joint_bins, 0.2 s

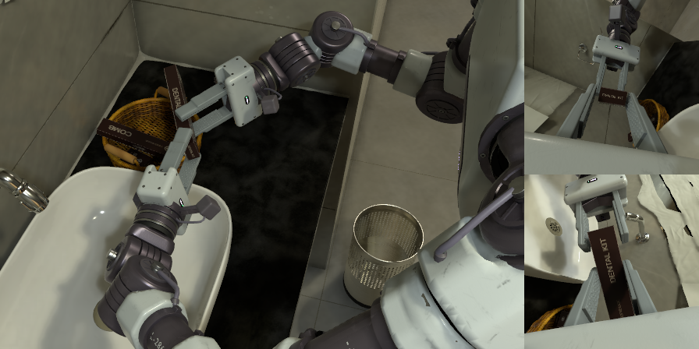R joints 1 19 9 103 -59 -2 117, 522 -129 254, 64 75 -16, 15 8 99, 36. L joints 40 23 -67 72 -24 42 -48, 497 -96 255, 1 -100 7, -16 -7 -99, 48. Torso joints 872. Camera 234 509 968, 15 -62 -77, -97 -26 2

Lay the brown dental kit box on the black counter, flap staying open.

128 128 128 128 128 128 128 77 132 128 124 123 125 138 125 118 128
